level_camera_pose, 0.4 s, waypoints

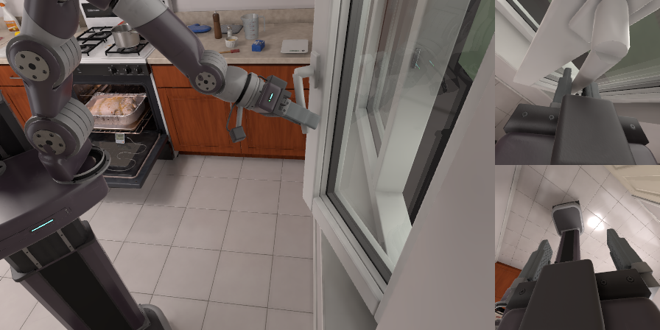R -524 400 72, 0 100 0, -80 0 -59, 94. L 101 376 560, 86 52 -3, 27 -50 -82, 21. Camera 1757, -4 66 75, 100 7 0
R369600268500600500420500441094 L525594390586552497527450418021

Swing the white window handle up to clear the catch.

R369600267500600500420500441094 L528587383591538482520424438000
